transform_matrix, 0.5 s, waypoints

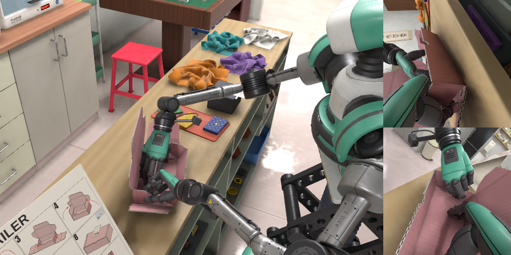R 557 -20 13, 2 2 -100, 17 99 3, 96, tips 14 -15 122, 21 104 125, 6 110 123, -13 107 122, -28 103 103. L 571 107 27, 81 11 -58, -13 99 0, 0, tips 12 -38 123, 22 -50 125, 2 -51 123, -10 -43 56, -22 -42 51. Base. Camera 410 885 873, 5 -80 -59, -99 -10 5
right matrix: -0.985 0.170 0.015 0.557 0.170 0.985 0.024 -0.020 -0.011 0.026 -1.000 0.013; gripper: 0.096; thumb: 0.014 -0.015 0.122; index: 0.021 0.104 0.125; middle: 0.006 0.110 0.123; ring: -0.013 0.107 0.122; little: -0.028 0.103 0.103
left matrix: -0.572 -0.134 0.809 0.571 -0.074 0.991 0.112 0.107 -0.817 0.004 -0.576 0.027; gripper: 0.000; thumb: 0.012 -0.038 0.123; index: 0.022 -0.050 0.125; middle: 0.002 -0.051 0.123; ring: -0.010 -0.043 0.056; little: -0.022 -0.042 0.051
base: 0.000 0.000 0.000

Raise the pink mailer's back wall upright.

right matrix: -0.990 0.143 -0.008 0.546 0.143 0.990 0.006 -0.021 0.009 0.005 -1.000 0.037; gripper: 0.095; thumb: 0.015 -0.008 0.124; index: 0.021 0.103 0.125; middle: 0.004 0.106 0.125; little: -0.028 0.104 0.102
left matrix: -0.585 -0.134 0.800 0.573 -0.070 0.991 0.114 0.109 -0.808 0.010 -0.589 0.020; thumb: 0.023 -0.069 0.107; index: 0.018 -0.031 0.115; middle: 0.005 -0.039 0.117; little: -0.022 -0.042 0.050
